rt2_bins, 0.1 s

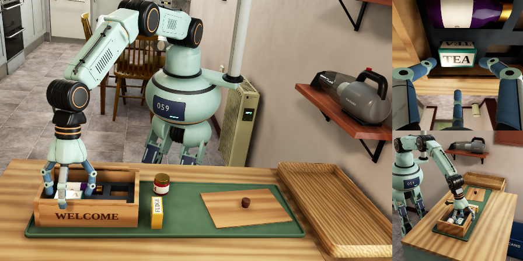R 709 25 810, 21 12 -97, -1 99 12, 91, tips 0 -54 147, 46 27 147, -46 27 146. Base. Camera 1280 524 1365, -86 -28 -43, -36 92 13

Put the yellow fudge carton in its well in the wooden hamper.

0 128 128 134 128 128 128 91 128 128 128 128 128 128 128 128 128 128 128 128
